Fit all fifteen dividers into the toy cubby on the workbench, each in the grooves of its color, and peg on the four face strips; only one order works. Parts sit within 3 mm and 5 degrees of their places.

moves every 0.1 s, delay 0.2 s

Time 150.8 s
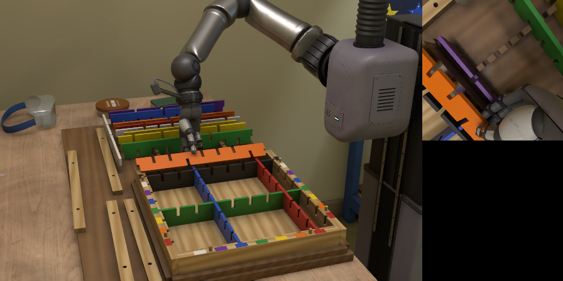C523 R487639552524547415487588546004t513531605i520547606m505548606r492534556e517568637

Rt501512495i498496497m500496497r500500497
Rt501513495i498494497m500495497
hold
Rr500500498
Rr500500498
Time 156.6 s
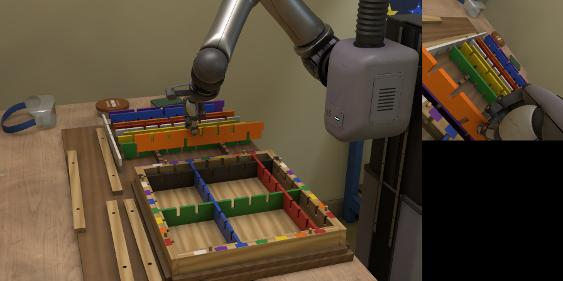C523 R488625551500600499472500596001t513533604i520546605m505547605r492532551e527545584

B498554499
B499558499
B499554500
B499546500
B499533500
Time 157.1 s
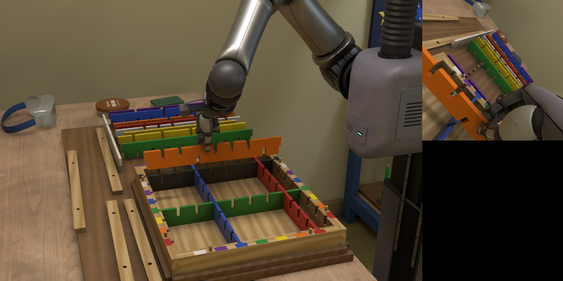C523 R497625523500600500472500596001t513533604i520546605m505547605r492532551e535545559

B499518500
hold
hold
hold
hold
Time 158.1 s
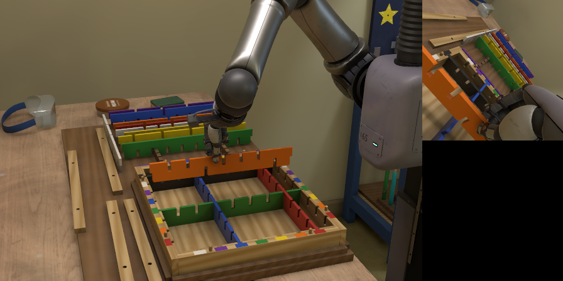C523 R499625515500600500472500596001t513533604i520546605m505547605r492532551e538545550

R509500476
R515500458503500500500
R519500445504500501500e506518455
R522502438504500501500e507525449
R522505440504500501500e504530453
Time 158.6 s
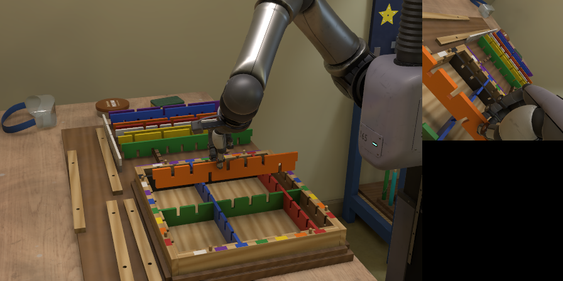C523 R503625504500600503472497596001t513533604i520546605m505547605r492532551e540549540

R517510454e499531464
R512514470e494527476
R505512485e493518489
R502507494500500500500
hold
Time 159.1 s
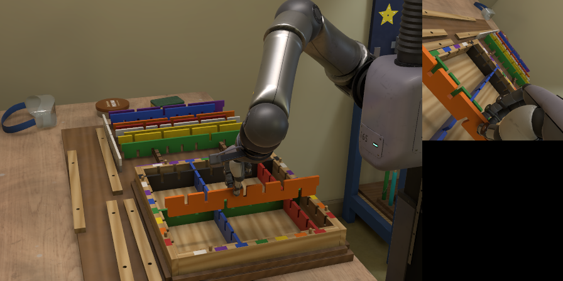C523 R509629486499600507472493596001t513533604i520546605m505547605r492532551e539560526

hold
hold
R502503501
R502507501
R502510501
R501511500
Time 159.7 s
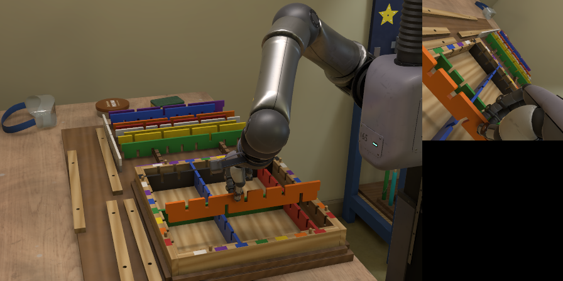C523 R509630485499600507472493596001t513533604i520546605m505547605r492532551e538561525

R501512500
R501513500
R501510500
hold
hold
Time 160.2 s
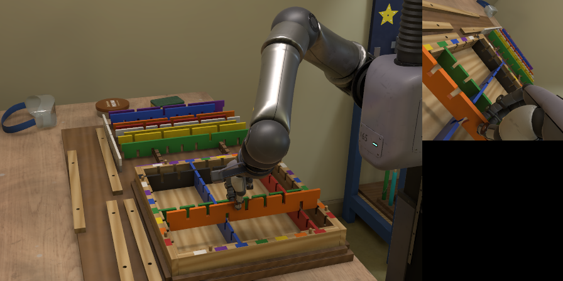C523 R510636485499600507472493596001t513533604i520546605m505547605r492532551e538563524

hold
hold
R500501499
R500504499499501500500
R501507498
R501508499
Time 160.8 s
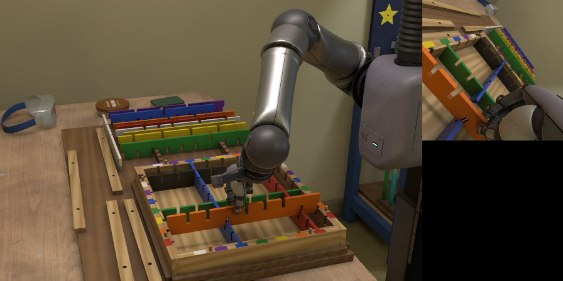C523 R509637485499600507472493596001t513533604i520546605m505547605r492531551e538564524

R501506500500500500500
R499505501
R499503502
R499502502
R500502502
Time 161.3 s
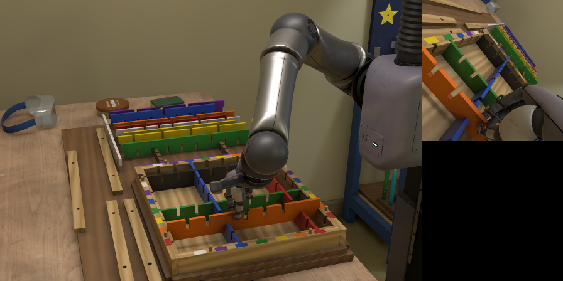C523 R509640485499600506473494596001t513533604i520547605m505547605r492532551e537565523

R501501502500500499500
R502500501
R503500500
hold
R502500499
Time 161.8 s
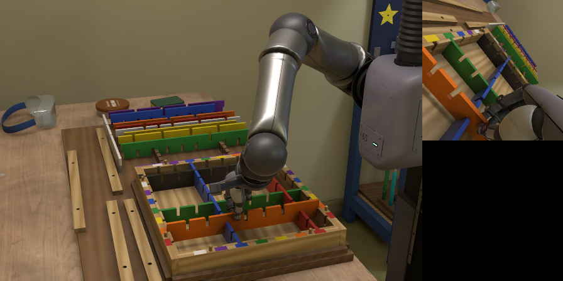C523 R509641486500600506473494596001t513533604i520547605m505547605r492532551e537565524

Re497504500
hold
R501499500
hold
hold
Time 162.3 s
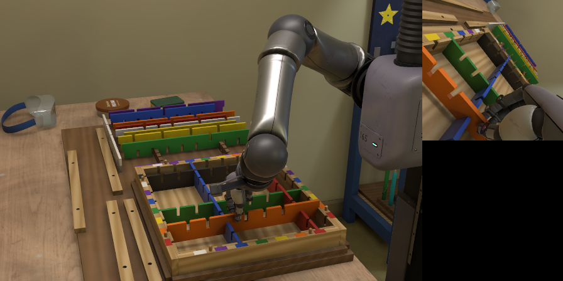C523 R510641485500600506473494596001t513533604i520547605m505547605r492532551e536566524

hold
hold
R501501500
R500503500500500501500
R500505500
R500506500
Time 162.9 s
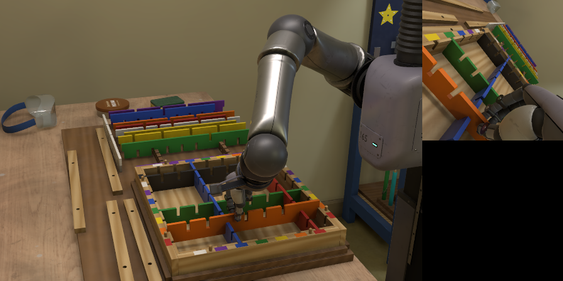C523 R509641485500600506473494596001t513533604i520547605m505547605r492532551e536566524

R501506500
R501506500
R501505500
R501504500
hold
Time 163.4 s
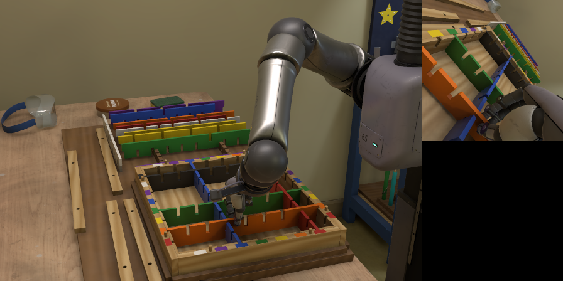C523 R509644485499600506473494596001t513533604i520547605m505547605r492532551e536567523

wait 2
Rt501510497i499495498m500496498r500499501
Rt499500500i500499500m500499500r500500499
Rt500499500i500502500m500501500r500501500
Rt500498500i500503500m500503500r500501500
Rt500497500i500504500m500504500
Rt500497500
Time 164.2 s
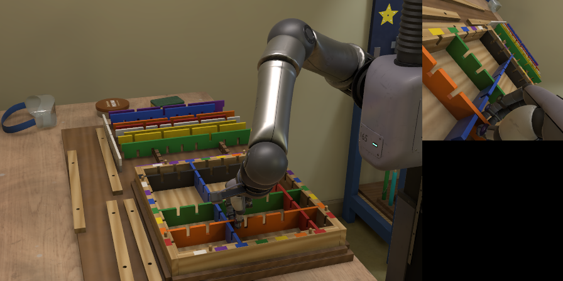C523 R509644485499600506473494596005t513531605i520549606m505549605r492532551e536568523

Rt500497500i500502500r500500501
Rr500501503
Rr500501503
Rt500499500r500501503
Rr500501502
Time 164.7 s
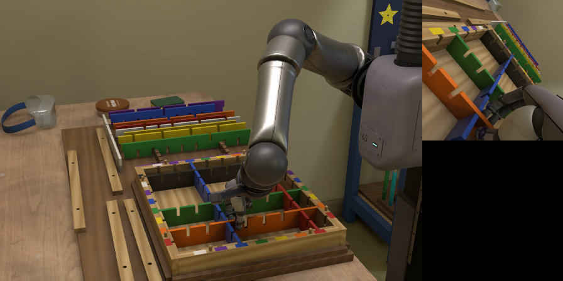C523 R510645485499600506473494596011t512528605i520552606m505552606r492533553e536568523

hold
R500493501
R500482501
R494473505499496500500
R483470512498489500500
R468476521496480499500e490476533
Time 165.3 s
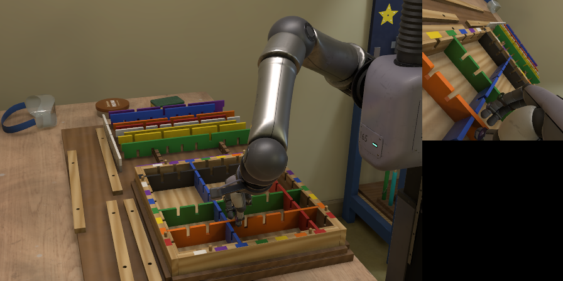C523 R509640486499600506472494596012t512527605i520552606m505552606r492534555e537565524

R456486529495472498500e484478544
R449494535495467497500e480483551
R446498537495464496500e481487555
R448499538496463496500e482491557
R452499539496463496500e484494559
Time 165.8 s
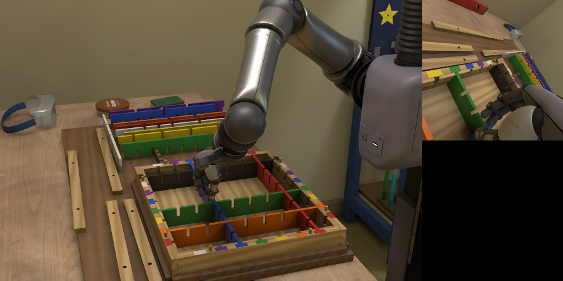C523 R491634497502600500438501578012t512527605i520552606m505552606r492534555e531556542

R457499541497464497500e487497560
R462499542498464497500e491501562
R467500544499464498500e494505562
R472500545499463498500
R477499546500463499500
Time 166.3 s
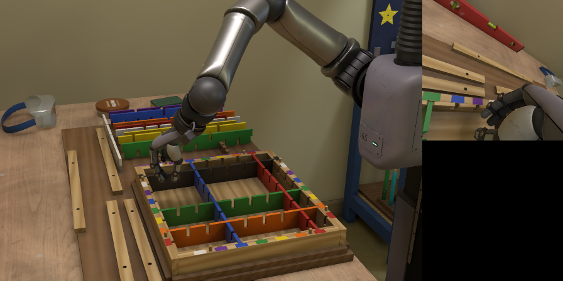C523 R473634515508600498407508535012t512527605i520552606m505552606r492534555e526556567

R481499548500463499500
R484499548500463500500
R486499549500463500500e510526561
R487499549500463501500e511531557
R487500549500463501500e512534551
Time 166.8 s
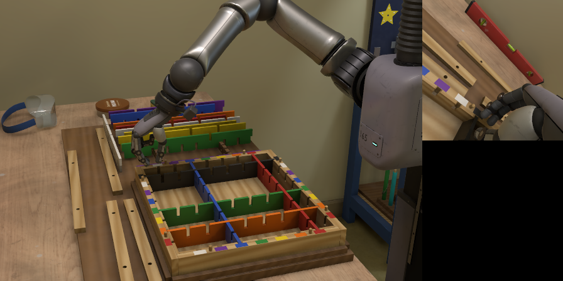C523 R465634536510600502402510481012t512527605i520552606m505552606r492534555e529562594

R488499549500463501500e512536544
R491499550500463501500
R495499552500463501500
R499500553499462502500
R503500555498462502500
